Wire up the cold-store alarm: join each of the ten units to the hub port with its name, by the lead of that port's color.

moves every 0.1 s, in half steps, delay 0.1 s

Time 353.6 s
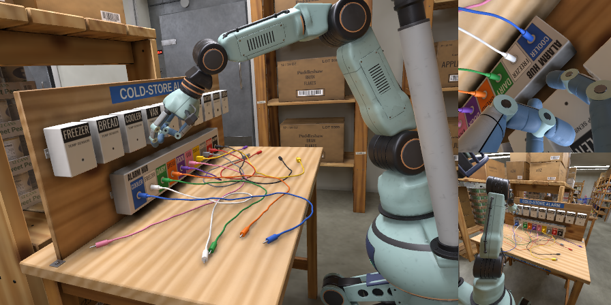C514 R451539440441581505419441507033t500528602i520511646m480511647e572474453

R461548423498480501500
R458548425498478501500
R454550430500478500500
R450554432500478500500
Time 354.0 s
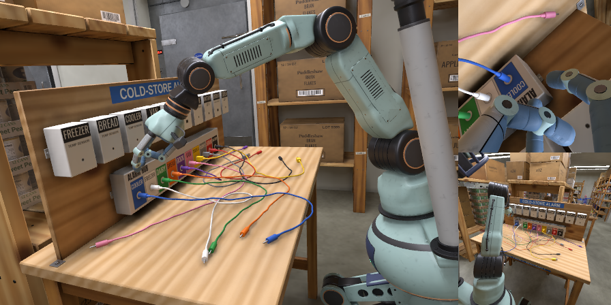C514 R442549423441581497419441494033t500528602i520511646m480511647e561480448

R445556440498476501500
R441558447498476501500
R440556465498476501500
R446546482498478501500
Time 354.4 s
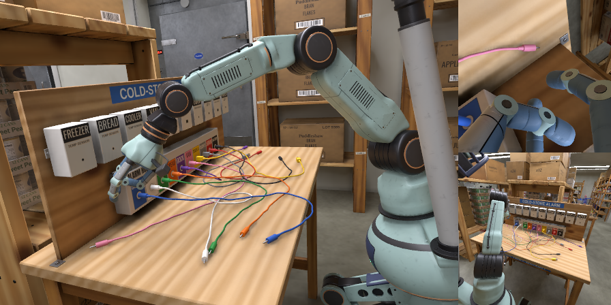C514 R431561409443581487421442481033t500528602i520511646m480511647e547491442

R457534496500482500500
R472522504500488500500
R484512505
R495504503498498501500
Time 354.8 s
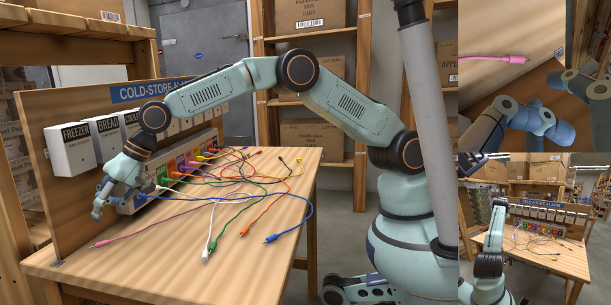C514 R421569406446582479424442470033t500528602i520511646m480511647e538502441

hold
hold
R499516503500494500500
R498534504500488500500
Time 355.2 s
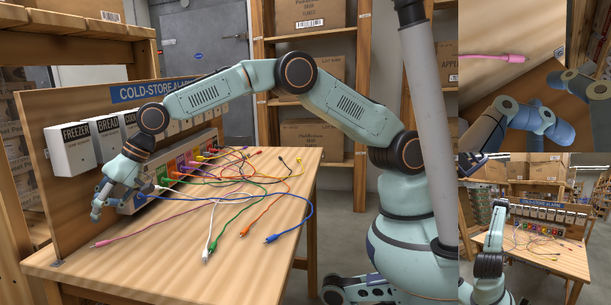C514 R421570407446581478425442470033t500528602i520511646m480511647e537502441

R497548507500484500500
R498554508500482500500
R497554507500486500500
R498546504
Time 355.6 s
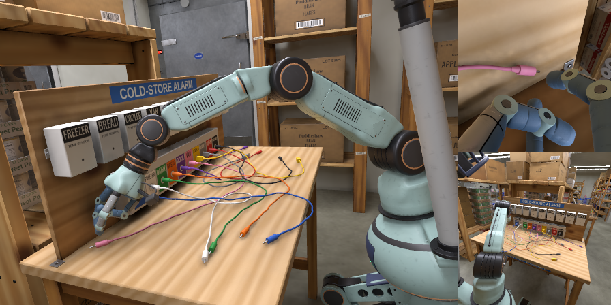C514 R420579408449581472429442461033t500528602i520511646m480511647e535506443

R499534503
R501520502
R500510500
R500504500
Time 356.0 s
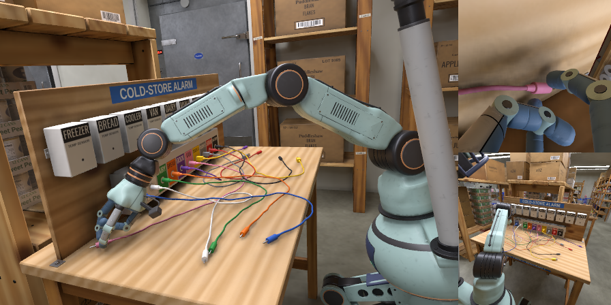C514 R420587408449581471430442459033t500528602i520511646m480511647e533509443

hold
hold
Ri493496501m508495500
Ri485491492m515491492
Ri485491492m515491492
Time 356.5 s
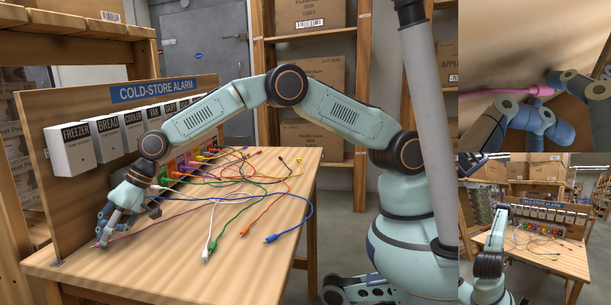C514 R420587408449581471430442459029t500528602i518510647m483510647e533509443

Ri485491491m515491491
Ri485494490m515494490
Ri484496490m516496490
hold
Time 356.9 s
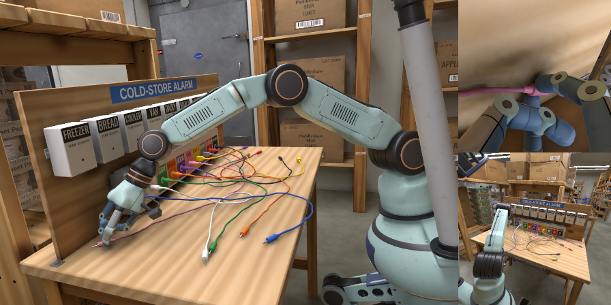C514 R420587408449581471430441460018t500528602i511503642m489502642e533509443

Rt500500498i484498491m516498491
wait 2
R506480498500502500500
R516458499500506500500
R525432503500514500500
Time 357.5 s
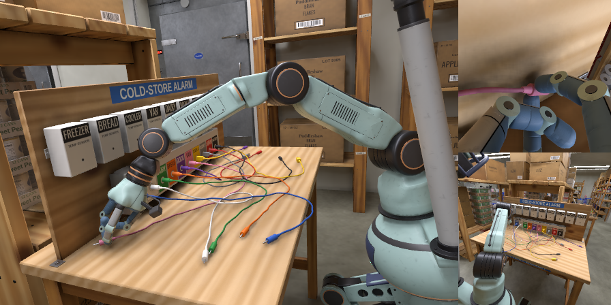C514 R421584408449581471429442460018t500528600i511502642m489502642e533508443

R533420507500522500500
R540414515500526500500
R545416526500528500500
R545418538500530500500
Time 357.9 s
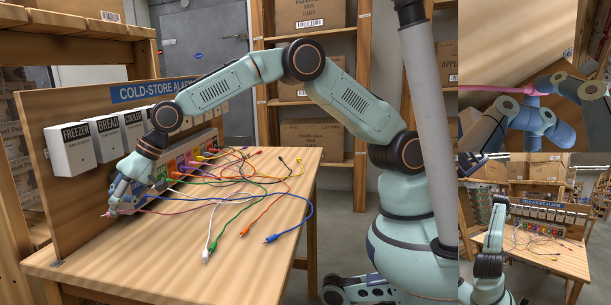C514 R428567411445581480424441473018t500528600i511502642m489502642e543496444

R547422544502530499500
R549428552501530497500
R549432559499530498500
R549438566500530500500
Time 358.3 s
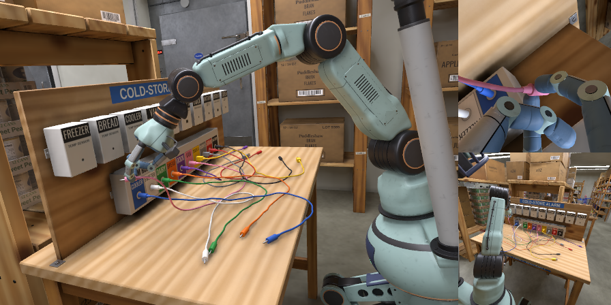C514 R439551422442581493420441491018t500528600i511502642m489502642e556484447

R548444569502530499500
R548448572502530499500
R546452573502530499500
R545456578501532497500
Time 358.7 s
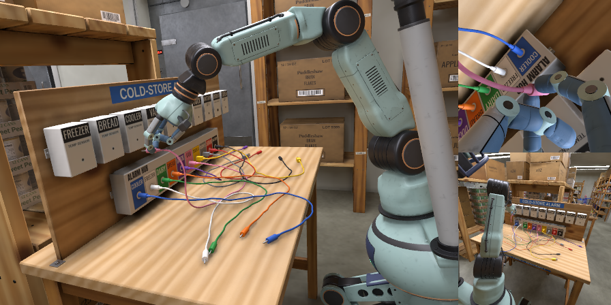C514 R450539437441581506420441509018t500528600i511502642m489502642e569476452

R542460582501532497500
R539466584502526499500
R534470585500520500500
R527478580500512500500
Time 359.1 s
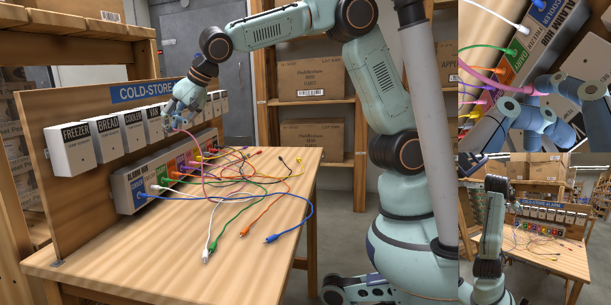C514 R459530456444581518423441525018t500528600i511502642m489502642e578472455

R518486574
R504496554
R492502536
R492504517
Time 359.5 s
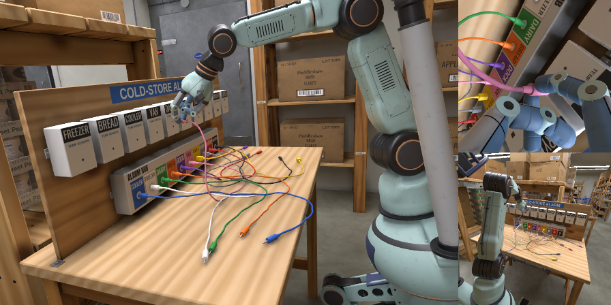C514 R462528470445581520424442528018t500528600i511502642m489502642e583470458

R496502505
hold
hold
R490508495
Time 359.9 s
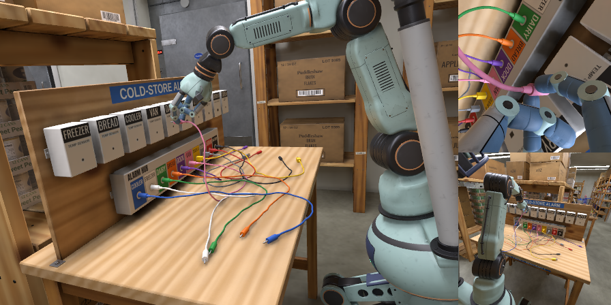C514 R461528471445581520424442528018t500528600i511502642m489502642e582471458

R482518490
R474524485
R470524483
R471520488499498498500
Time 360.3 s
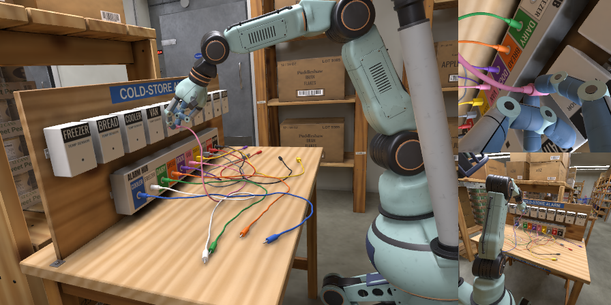C514 R456532469445581520424442528018t500528600i511502642m489502642e578472457

R475514494
R482506502
R488502503
R488500503
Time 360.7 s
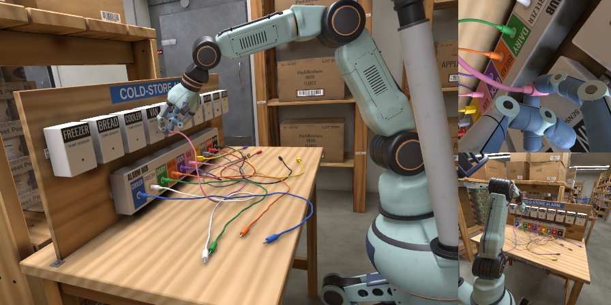C514 R452535468446582519423443528018t500528600i511502642m489502642e572474457

R488500503
R489500505
R490500504
hold
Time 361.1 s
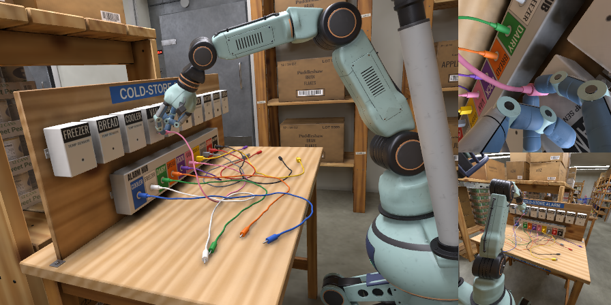C514 R449535469446582519423443528018t500528600i511502642m489501642e570475457

hold
R498500501
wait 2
R495500503
R490498504
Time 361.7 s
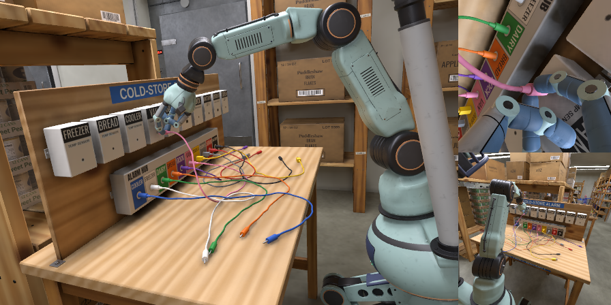C514 R449535469446582519423442528018t500528600i511501641m489501641e569476457

R489500505
R489500505
hold
hold
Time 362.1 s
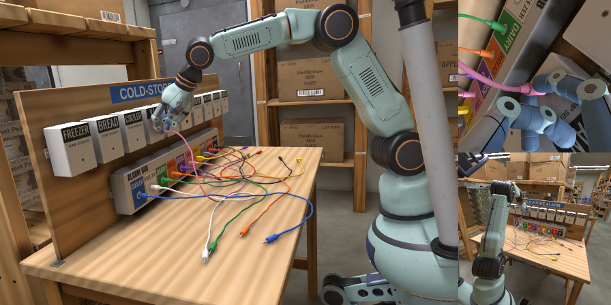C514 R447534469446582519423443528018t500528600i511500641m489498641e568476457

R498502501
R500502500
R502500499
hold
